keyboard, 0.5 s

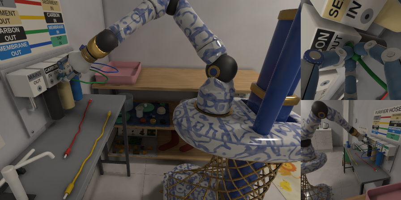R -363 212 616, -83 56 8, 56 83 -5, 5, tips 0 -5 143, 12 7 145, -12 6 145. Base. Camera 1226, 0 46 89, 100 -1 0

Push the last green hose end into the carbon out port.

> d8 x5 thumb 0 -6 4 index 11 6 8 middle -10 6 9
